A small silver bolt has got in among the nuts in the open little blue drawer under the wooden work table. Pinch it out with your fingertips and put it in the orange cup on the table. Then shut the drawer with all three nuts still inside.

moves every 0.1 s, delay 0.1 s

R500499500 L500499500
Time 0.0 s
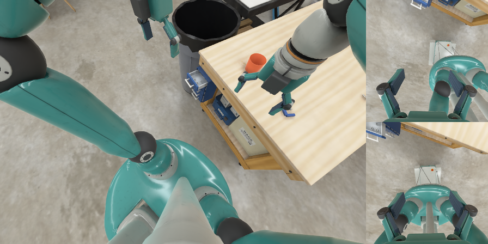C569 R550574297500600500575500434096e554528226 L484564336500600500575500434096e438529286

L501501501
L502505504500499500500
L505513509500496499500
L510521515500492498490
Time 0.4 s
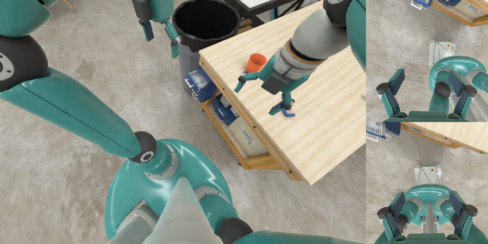C569 R550575297500600500575500434096e554528226 L485566337500600500576500435096e438529286

L514529520500489497500
L516536524500487496478
L517539526500486496500
L518539527500486496464
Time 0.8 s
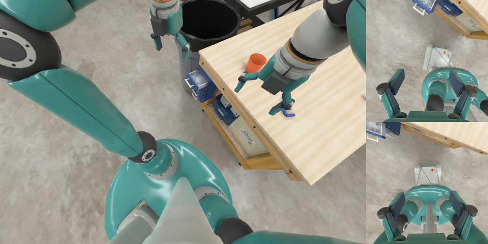C569 R550575297500600500575500434096e554528226 L491580346505600500586496449096e442529290

L518539527500486496500
L518540527501485496460
L518540528501485496468
L518539528500486495469
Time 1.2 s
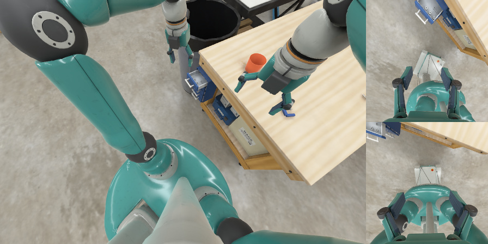C569 R550575297500600500575500434096e554528226 L499598359510599501595491470059e449530300

L519539528500485495500
L518539527501485496484
L518539527501486496500
L518539528501486496489
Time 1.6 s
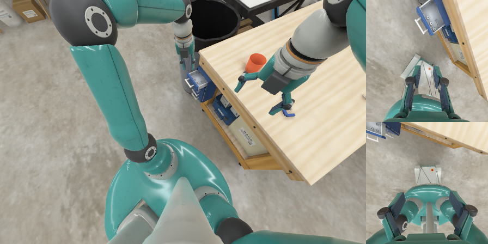C569 R550575297500600500575500434096e554528226 L507616371516599503598485491024e457535312

L519540528501485496500
L519540528501485496500
L518539528500485496500
L518539527500485495500
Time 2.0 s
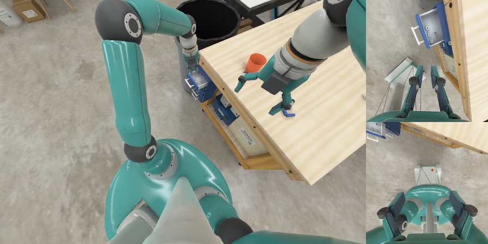C569 R550575297500600500575500434096e554528226 L515635383520598507597479513019e465544325

L518540527501486495500
L518540527501486496500
L518541525501486496500
L518542523501488497500
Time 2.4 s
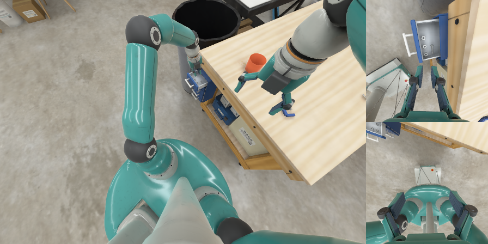C569 R550575297500600500575500434096e554528226 L523653395524596511590473534019e473557337

L515539519501492498500
L513534514
L509525509
L506516504
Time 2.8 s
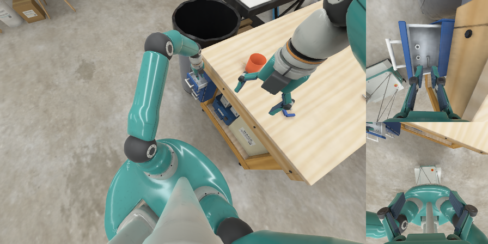C569 R550575297500600500575500434096e554528226 L529670402525596514586471542019e480573344

L503507502
hold
hold
L500499499
hold
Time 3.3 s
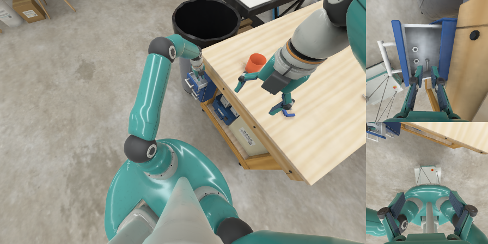C569 R550575297500600500575500434096e554528226 L530673403525596515586471542019e481577346

hold
L499498499
hold
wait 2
L502501501499499500500
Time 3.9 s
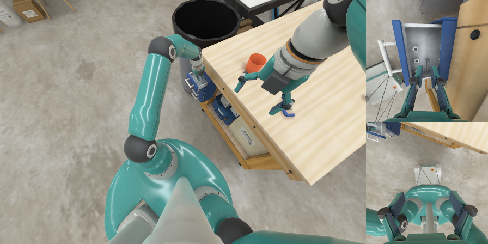C569 R550575297500600500575500434096e554528226 L530673403525596515586471542019e481577346

L503506503
L505513504498498501500
L505517505498497502500
L504517503
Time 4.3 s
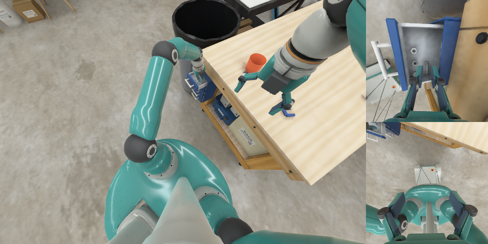C569 R550575297500600500575500434096e554528226 L532678405524596513585473545019e483581347

L503515502
L501510501500500500500
L500506500
L500502500
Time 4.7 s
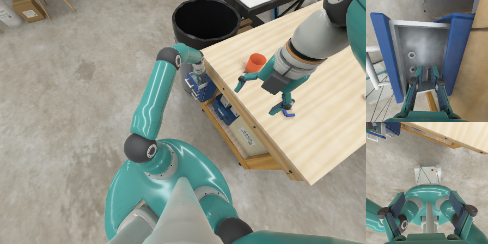C569 R550575297500600500575500434096e554528226 L533684406523597512585474546019e486588348

hold
L500499500500500500481
hold
hold
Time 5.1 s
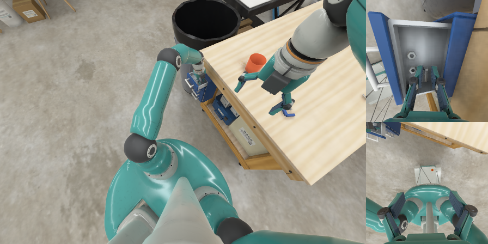C569 R550575297500600500575500434096e554528226 L533684406523597512585474546017e486589349

hold
hold
hold
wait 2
L498494499
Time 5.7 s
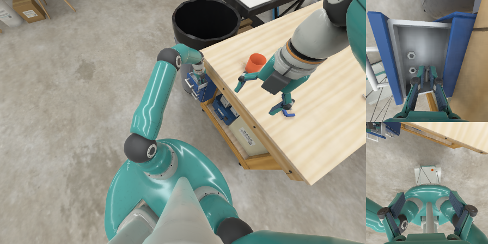C569 R550575297500600500575500434096e554528226 L533684406523597512585474546011e486589348

L496487498
L495476497
L493466495
L493455495
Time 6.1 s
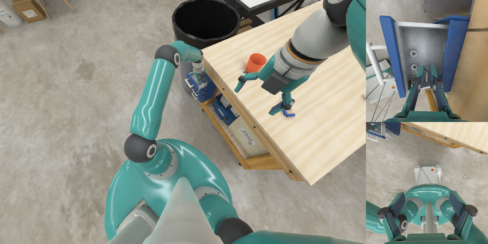C569 R550575297500600500575500434096e554528226 L532679405523597512585474546011e484584348

L495448495500501500500
L502448497503505500500
L509452500507510501500
L513458501510513502500
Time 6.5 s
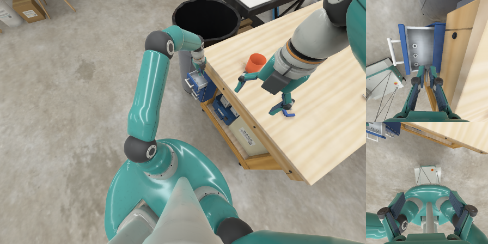C569 R550575297500600500575500434096e554528226 L530658403523596514586473543011e481569343

L515462501511514502500
L517464501511514501500
L519465501511515501500
L522466500511515501500
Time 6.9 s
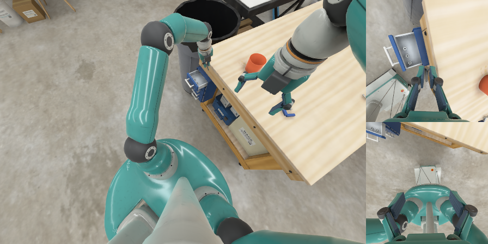C569 R550575297500600500575500434096e554528226 L537641404525594524594470519011e481560337

L524468499511514501500
L526471498511514501500
L529473498511515502500
L532477498511515502500
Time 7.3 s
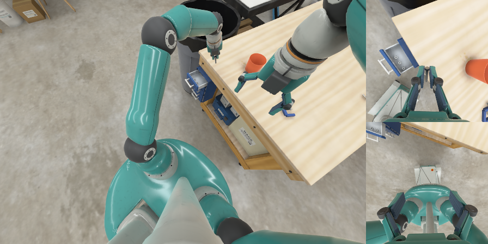C569 R550575297500600500575500434096e554528226 L548628404530589534595471493011e484556332

L534481497511514501500
L535483496512514501500
L536486495512515501500
L538490494511515501500
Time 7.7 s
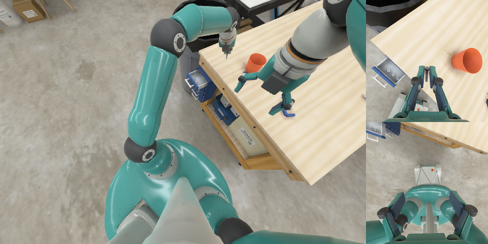C569 R550575297500600500575500434096e554528226 L563619403535584541592478467011e491556330

L539492495511515501500
L538495495511514501500
L538497494511514501500
L538499494511515501500
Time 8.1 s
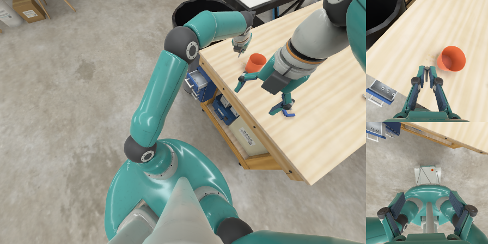C569 R550575297500600500575500434096e554528226 L580616400543577546582487444011e500559328

L538500494511514501500
L537501494509512500500
L534500494507509500500
L525499495504505500500
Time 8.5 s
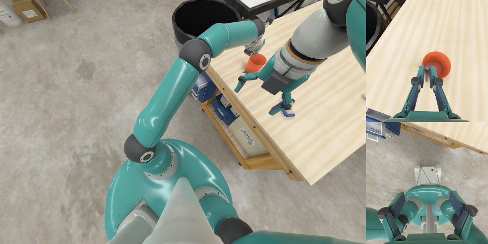C569 R550575297500600500575500434096e554528226 L597617398552571547569499427011e509567327

L516499497
L507499499
hold
hold
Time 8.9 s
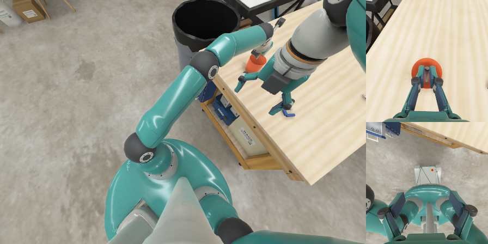C569 R550575297500600500575500434096e554528226 L605617397554570548565501424011e516574326

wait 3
L499498500
hold
hold
L499498499
hold
L500500500
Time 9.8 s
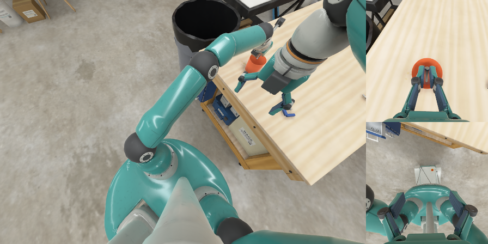C569 R550575297500600500575500434096e554528226 L604617397554570548565501424011e515574326

L501503500
L502508501
L504514503501500500500
L505520504
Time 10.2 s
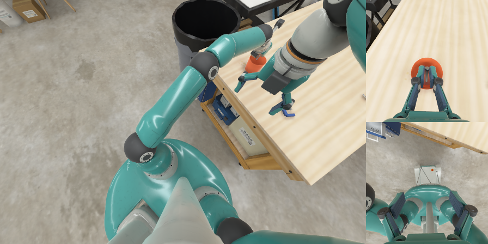C569 R550575297500600500575500434096e554528226 L605619397554570547565501424011e516575326

L506524505
L506523505
L505520504
L503515503
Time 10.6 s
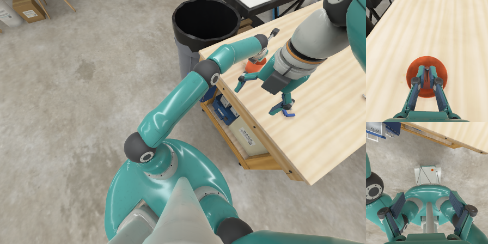C569 R550575297500600500575500434096e554528226 L608630399554569548565502424011e520584327

L502509502
L502506501
L501505501
L501502501500500500510
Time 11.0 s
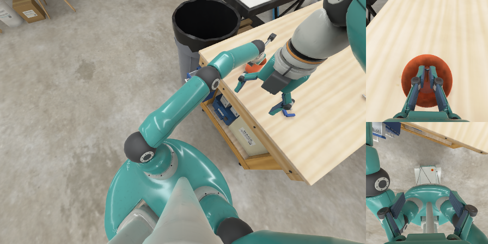C569 R550575297500600500575500434096e554528226 L609635400554569548565502424011e522590327

L500500500500500500507
hold
hold
hold
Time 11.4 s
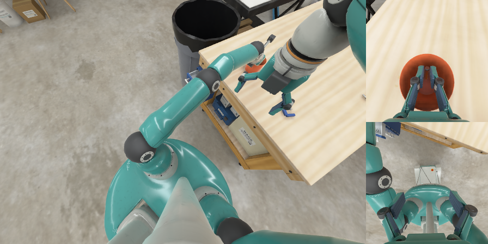C569 R550575297500600500575500434096e554528226 L609636401554569548565502424018e522592327

hold
hold
hold
hold
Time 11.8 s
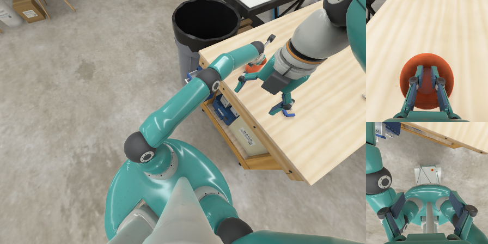C569 R550575297500600500575500434096e554528226 L609636401554569548565502424018e522592327

L498494498
L497487497
L495475495
L490467493
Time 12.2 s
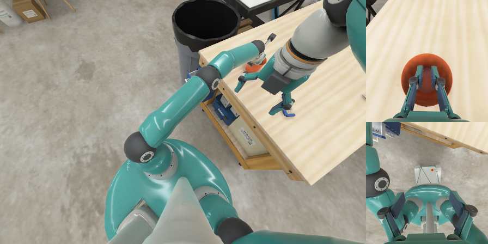C569 R550575297500600500575500434096e554528226 L609634400554569548565502424018e521589327

L480463492
L468466492500500501494
L457480494498501502500
L449496497497502504489
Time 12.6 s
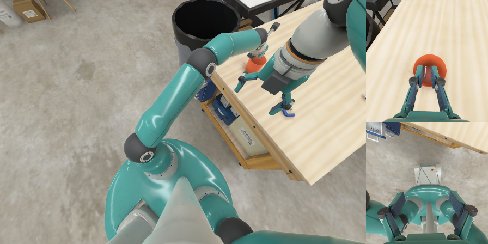C569 R550575297500600500575500434096e554528226 L600620397554569549565502424018e511569327

L446505499496502506500
L446507499495502507492
L446508499494503507500
L446508499494503507500
